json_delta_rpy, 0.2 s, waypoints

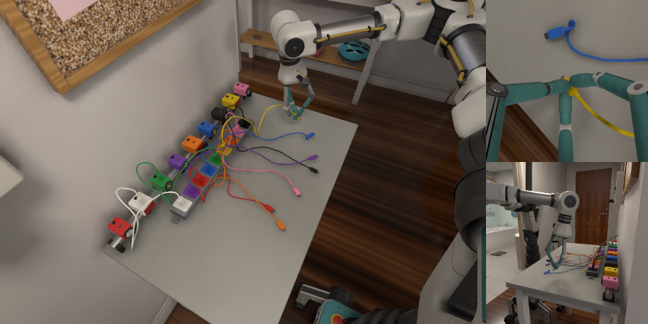R 462 -483 61, -20 -7 -98, 92 32 -21, 4, tips 0 -2 197, 10 4 199, -11 4 199. Base. Camera 277 201 681, 32 -53 -79, -88 -47 -4

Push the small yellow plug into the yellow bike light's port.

{"arm": {"position": {"x": 22.8, "y": 17.5, "z": 2.9}, "rotation": {"roll": 3.4, "pitch": -9.4, "yaw": -5.3}, "grip": 0.00, "thumb": {"thumb_x": 0.0, "thumb_y": 5.1, "thumb_z": -1.3}, "index": {"index_x": -19.0, "index_y": -6.0, "index_z": -7.0}, "middle": {"middle_x": 18.9, "middle_y": -6.2, "middle_z": -7.0}}, "base": {"forward": -0.1, "left": 0.2, "turn_left": 0.0}}
